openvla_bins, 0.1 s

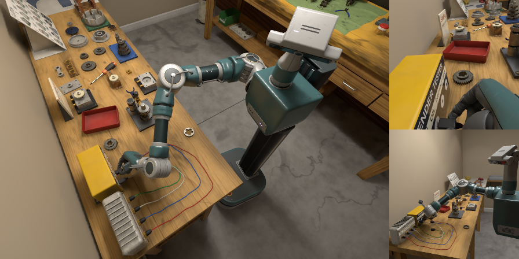R -304 165 821, -66 60 46, -38 -79 49, 2, tips 11 35 124, 16 58 126, 7 45 63, -10 43 56, -22 42 51. Base. Camera 849, 3 -53 -85

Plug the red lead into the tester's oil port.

127 128 129 129 123 123 0 128 128 128 128 128 128 128 128 128 128 128 128 128 128 128 128 128 128
